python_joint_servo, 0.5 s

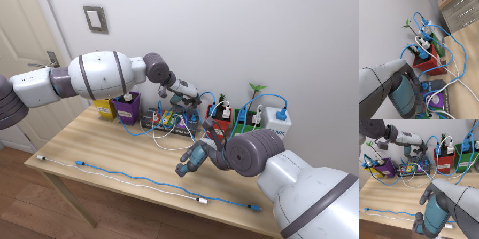R joints 139 75 -101 119 104 -53 64, 652 -223 134, -27 67 -69, 92 -3 -40, 13, tips 24 35 133, 26 82 135, 9 54 93. L joints 131 9 -93 61 90 -50 -7, 956 -168 121, 16 5 -99, -53 85 -4, 13, tips 25 -35 134, 26 -80 136, 8 -55 97. Torso joints 284. Base. Camera 357 -289 578, 74 18 -65, 25 -97 2
right.servo_j([2.420, 1.302, -1.757, 2.074, 1.812, -0.925, 1.122])
right.gripper.move(0.013)
right.move_thumb(0.024, 0.035, 0.133)
right.move_index(0.026, 0.082, 0.135)
right.move_middle(0.009, 0.054, 0.093)
left.servo_j([2.284, 0.165, -1.617, 1.071, 1.576, -0.880, -0.130])
left.gripper.move(0.013)
left.move_thumb(0.025, -0.035, 0.134)
left.move_index(0.026, -0.080, 0.136)
left.move_middle(0.008, -0.055, 0.097)
torso.move(0.284)
base.move(0.000, 0.000, 0.000)

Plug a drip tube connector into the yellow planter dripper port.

right.servo_j([2.493, 1.214, -1.740, 2.170, 1.519, -0.946, 1.233])
right.move_thumb(0.024, 0.034, 0.133)
left.servo_j([2.425, 0.431, -1.695, 1.547, 1.404, -0.932, 0.396])
left.gripper.move(0.010)
left.move_thumb(0.025, -0.036, 0.134)
left.move_index(0.026, -0.080, 0.135)
left.move_middle(0.008, -0.054, 0.094)
torso.move(0.282)
